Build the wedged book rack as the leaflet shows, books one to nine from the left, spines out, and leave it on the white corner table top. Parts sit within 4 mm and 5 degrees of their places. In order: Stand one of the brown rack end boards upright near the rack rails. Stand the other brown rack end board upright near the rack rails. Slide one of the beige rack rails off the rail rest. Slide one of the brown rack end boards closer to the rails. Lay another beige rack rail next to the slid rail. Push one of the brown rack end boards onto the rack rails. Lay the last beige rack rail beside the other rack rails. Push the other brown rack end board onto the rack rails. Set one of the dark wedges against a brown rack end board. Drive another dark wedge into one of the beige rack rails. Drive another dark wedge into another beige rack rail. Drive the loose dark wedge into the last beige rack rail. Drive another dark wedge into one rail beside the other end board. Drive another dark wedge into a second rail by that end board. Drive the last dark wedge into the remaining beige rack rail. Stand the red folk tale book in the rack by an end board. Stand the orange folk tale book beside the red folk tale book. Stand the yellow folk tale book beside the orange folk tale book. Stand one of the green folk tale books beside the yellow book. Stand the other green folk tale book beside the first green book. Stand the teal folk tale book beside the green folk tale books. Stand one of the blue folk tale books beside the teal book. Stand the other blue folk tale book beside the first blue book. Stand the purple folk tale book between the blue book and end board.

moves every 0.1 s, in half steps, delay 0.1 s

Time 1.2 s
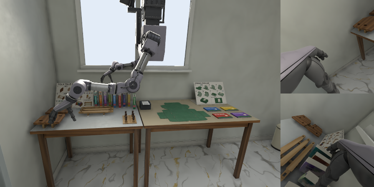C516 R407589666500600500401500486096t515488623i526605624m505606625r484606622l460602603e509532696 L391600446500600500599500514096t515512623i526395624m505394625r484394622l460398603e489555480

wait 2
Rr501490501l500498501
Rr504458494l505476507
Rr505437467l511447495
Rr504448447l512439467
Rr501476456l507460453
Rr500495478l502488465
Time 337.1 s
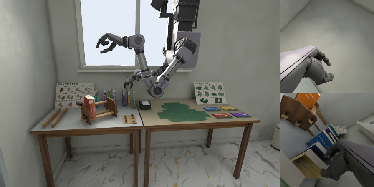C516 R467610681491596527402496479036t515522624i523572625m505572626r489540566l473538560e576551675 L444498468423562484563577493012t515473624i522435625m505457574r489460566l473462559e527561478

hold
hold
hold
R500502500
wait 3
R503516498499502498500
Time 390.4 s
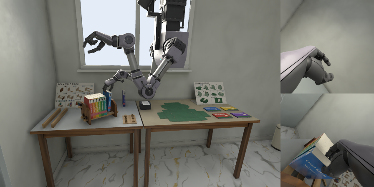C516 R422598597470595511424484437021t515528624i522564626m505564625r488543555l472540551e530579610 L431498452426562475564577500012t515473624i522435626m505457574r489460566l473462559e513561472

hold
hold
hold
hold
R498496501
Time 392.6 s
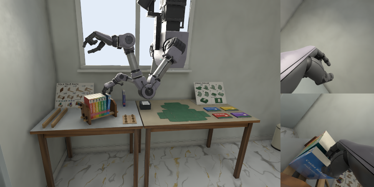C516 R421605597469595509424481438022t515527624i522564626m505565625r488543555l472540551e531579611 L431498452426562475564577500012t515473624i522435625m505457574r489460566l473462559e513561472

hold
Rt500501500i500501500m500501500
Rt500500499i500501500m500501500
Rt500496500i501505500m500505500r500500501
Rt500494499i501508499m500508499r500498505l500499504
Rt500495500i501506499m500506500r500498507l501497505
Rt500498500i500502499m500505500r500498508l501498506
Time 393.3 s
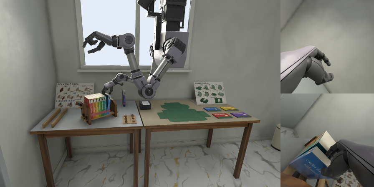C516 R421606597470595509424481438035t515522624i523572625m505571625r488541558l472539553e531579611 L431498452426562475564577500012t515473624i522435626m505457574r489460566l473462559e513561472

R497498497t500501501l500499505
R493492494i500499500r500500504
R490488491m500502501l500500502
R490488491l500500501
R490486493
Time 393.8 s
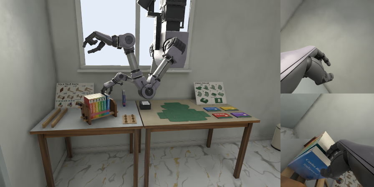C516 R419604596469595509424481438036t515522625i523571625m505573625r489540566l473538559e529579609 L431498452426562475564577500012t515473624i522435626m505457574r489460566l473462559e513561472

R492484493i500501501
R493476499
R497464508500502500500i500503501m500498500
R501470541502506499500
R506496583503510497500
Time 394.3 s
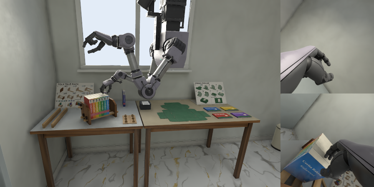C516 R418597596469595509423481439036t515522625i523572626m505574626r489540566l473538559e526579612 L431498452426562475564577500012t515473624i522435625m505457574r489460566l473462559e513561472

R511516613504514494500i500499500
R513522628504516494500
R512522626504516494500
R512522626504518494500
R514524625504518494500
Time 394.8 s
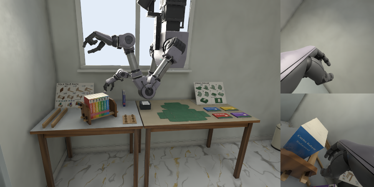C516 R421601628477596516415488449035t515522625i523571626m505572626r489540566l473538559e531570648 L431498452425562475564577500012t515473624i522435626m505457574r489460566l473462559e513561471

R517526626504518494500
R519524621505518496500
R520524618506518495500
R517520597505516496500
R514514570503512497500
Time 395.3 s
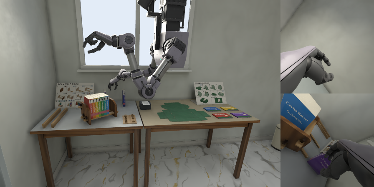C516 R426608662485596524407495464035t515522625i523571626m505572626r489540566l473538559e536553671 L431498452425562475564577500012t515473624i522435626m505457574r489460566l473462559e513561471

R509508540503506497500
R503504516
hold
hold
hold
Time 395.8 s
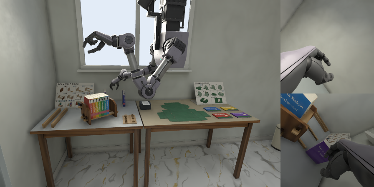C516 R428610669488596525405497468035t515522625i523571626m505572626r489540566l473538559e536550674 L431498452426562475564577500012t515473624i522435626m505457574r489460566l473462559e513561472

hold
R502500499
hold
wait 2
B496502495
B485506482
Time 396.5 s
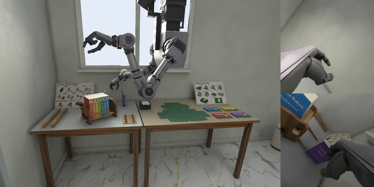C516 R429609670488596525405496468035t515522625i523571626m505572626r489540566l473538559e537550673 L431498453425562475564577500012t515473624i522435626m505457574r489460566l473462559e513561472

B473511468
B468513463
B474510471
B488504486
hold
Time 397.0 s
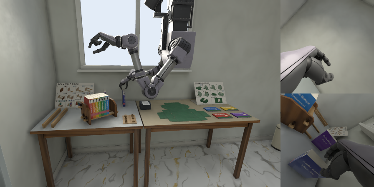C516 R456610679491596526402497478035t515522625i523571626m505572626r489540566l473538559e563550672 L435498463424562483564577494012t515473624i522435625m505457574r489460566l473462559e518561474

hold
hold
hold
hold
R500500500
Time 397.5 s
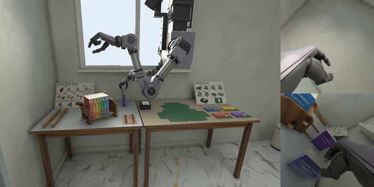C516 R453610679491596526403497478035t515522625i523571626m505572626r489540566l473538559e562550672 L434498463423562483563577494012t515473624i522435626m505457574r489460566l473462559e517561474

hold
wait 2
R500516500
R500532500
R502534499
R500528500
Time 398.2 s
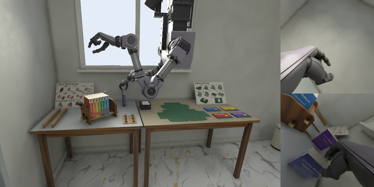C516 R454614679491596526403497478035t515522625i523571626m505572626r489540566l473538559e561554669 L434498463423562483563577494012t515473624i522435626m505457574r489460566l473462559e518561474

R500516500
hold
R500500500
hold
Rt500503500i500497500m500498500
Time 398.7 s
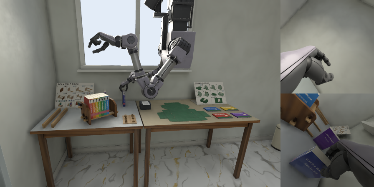C516 R454617679491596526403497478035t515522625i523571626m505572626r489540566l473538559e561556667 L434498463423562483563577494012t515473624i522435626m505457574r489460566l473462559e518561474

Rt500506500i499493500m500494500
Rt500506500
Rt500506500i499493500m500494500
Rt500501500i500500499m500494500
Rm500497499
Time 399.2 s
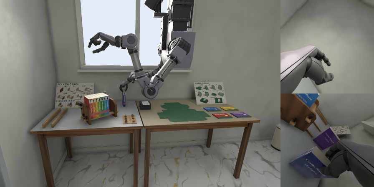C516 R454617679491596526403497478024t515526625i522566626m505566626r489540566l473538559e561556667 L434498463423562483563577494012t515473624i522435625m505457574r489460566l473462559e518561474

Rt501514496i499491497m500495497r500500499l500500499
Rt503527491i499485496m500490495r500500497l500500497
Rt504535485i498481494m500485493
R500492500t504533486r500500497
R500478496r500500497l500500498
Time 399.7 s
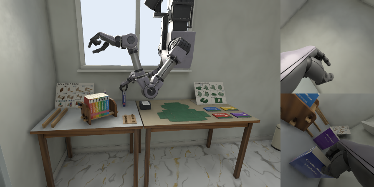C516 R454617679491596526402497478021t514529624i522565625m505565625r489540563l473538556e561556667 L434498463423562483563577494012t515473624i522435626m505457574r489460566l473462559e518561474

R493456481500498500500t504532487l500500498
R486438460498494501500r500500497l500500498
R480424433498490501500r500501497l500501498
R475416413498486501500
R473420405499486503500r500501497l500501498
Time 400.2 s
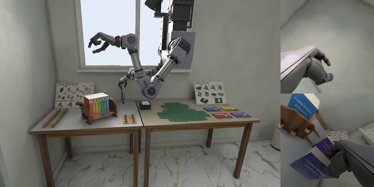C516 R450600665488596525404496471021t514529624i522565625m505565625r488541558l473539553e559554669 L434498463423562483563577494012t515473624i522435625m505457574r489460566l473462559e517561474

R473422405499484503500
R472422403498484501500
R469424402498484501500r500501499l500501499
R467432399498482501500
R465436396498482501500
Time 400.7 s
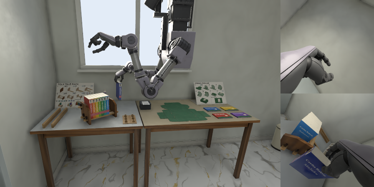C516 R442581638483596522410494457021t514529624i522565625m505565625r488542556l472540552e545568649 L434498463423562483563577494012t515473624i522435626m505457574r489460566l473462559e517561474

R460442391499482503500
R459452390499480503500
R455466387498478501500
R454480393498480501500
R460506407499484503500
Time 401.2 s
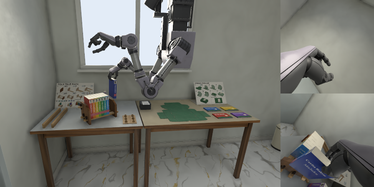C516 R431570608478596517420492441021t514529624i522565625m505565625r488543556l472540551e523572609 L434498463423562482563577494012t515473624i522435626m505457574r489460566l473462559e517561474

R471534434498488504500
R487560470496492505500
R499576498495498507500
R505582513495500507500
R505582513495500507500
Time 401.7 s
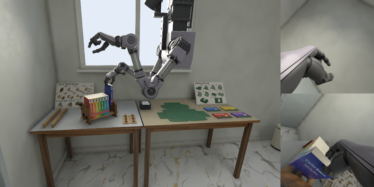C516 R427586600473595512424486436021t514529624i522565625m505565625r488543556l472540551e530575603 L434498463423562483564577494012t515473624i522435626m505457574r489460566l473462559e517561474

R503566510
R503550510498502504500
R501526506
R502508503498500501500
hold
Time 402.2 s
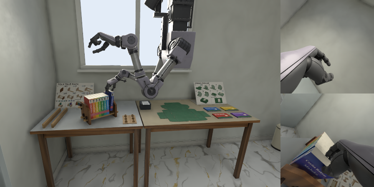C516 R428598601470595511424483437021t514529624i522565625m505565625r488543556l472540551e536577606 L434498463423562483564577494012t515473624i522435626m505457574r489460566l473462559e518561474

Rt505532487i498480493l500501499
hold
hold
hold
hold
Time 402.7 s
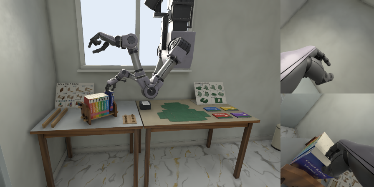C516 R428598601470595510424483437021t514529624i522564626m505565625r488543556l472541550e536577607 L434498463423562483563577494012t515473624i522435625m505457574r489460566l473462559e518561474

R497496499
hold
R498496501
hold
hold
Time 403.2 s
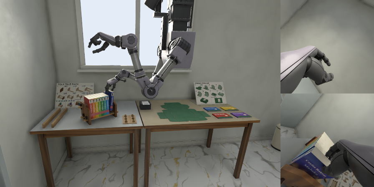C516 R427598602470595511424483437021t514529624i522564626m505565625r488543556l472541550e535577607 L434498463423562483563577494012t515473624i522435625m505457574r489460566l473462559e518561474

R497508499498500501500
R495518499496500500500
R495520499
R495516499
R496514498
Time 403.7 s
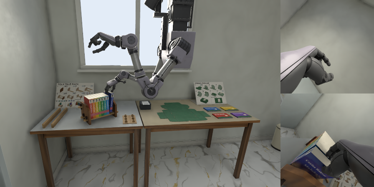C516 R426602601470595509424482438021t514529624i522564626m505565625r488543556l472541550e536577607 L434498463423562483563577494012t515473624i522435626m505457574r489460566l473462559e518561474

R499512498
R500510500
R499510503t506532487m500486494
hold
R500500500
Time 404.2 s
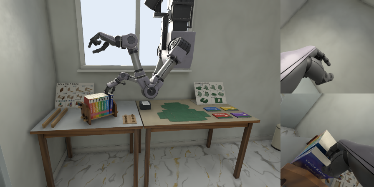C516 R426605601470595509424482437021t515529624i522565626m505565625r488543556l472541550e536577607 L434498463423562483563577494012t515473624i522435626m505457574r489460566l473462559e518561474

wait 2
R500502500t504524492i499485495m500489496
Rt501508498i500495499m500496499
Rt500499500i500501500m500501500
hold
Ri500501500m500501500
Rt501500500i500501500m500501500
Rt500498500i500503500m500503500
Rt500493500i501507500m500507500r500499503l500499502
Ri501505500r500498506l500499504
